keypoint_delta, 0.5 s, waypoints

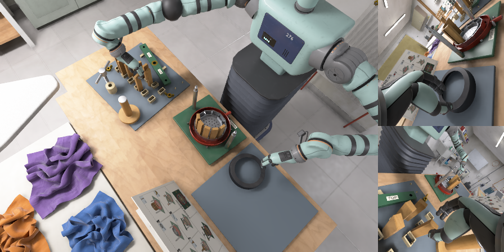R -200 812 593, 1 100 0, 81 0 -58, 32, tips 13 17 105, 20 61 106, 6 62 105. L 344 860 210, -10 98 -15, 98 12 13, 26, tips 12 -20 105, 20 -59 105, 5 -58 105. Base. Camera 952, 3 92 40, 100 -4 0

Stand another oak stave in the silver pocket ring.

R499529499513500489485500508t500508500i500490499m500492500 L500500500504500501495499499t500500500i500500500m500500500 B500500500
